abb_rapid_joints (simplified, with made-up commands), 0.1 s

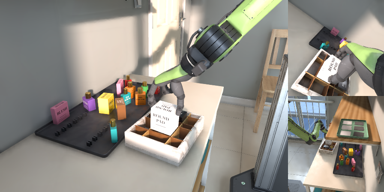R joints 9 40 93 -108 91, 409 -511 906, -5 -4 -100, -18 -98 4, 62, tips 15 8 124, 24 85 125, 6 85 125, -10 43 56. Torso joints 776. Base. Camera 935 -365 1189, -84 -34 -41, -37 93 -1
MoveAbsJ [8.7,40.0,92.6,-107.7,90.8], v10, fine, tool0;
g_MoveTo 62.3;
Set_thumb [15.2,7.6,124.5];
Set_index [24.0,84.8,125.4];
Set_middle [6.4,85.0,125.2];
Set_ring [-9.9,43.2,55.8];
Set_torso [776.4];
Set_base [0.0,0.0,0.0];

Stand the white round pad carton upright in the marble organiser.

MoveAbsJ [8.5,39.9,92.4,-106.9,90.6], v40, fine, tool0;
g_MoveTo 47.6;
Set_thumb [16.4,20.5,124.5];
Set_index [23.6,78.7,125.2];
Set_middle [6.2,79.4,125.0];
Set_ring [-9.9,42.8,55.8];
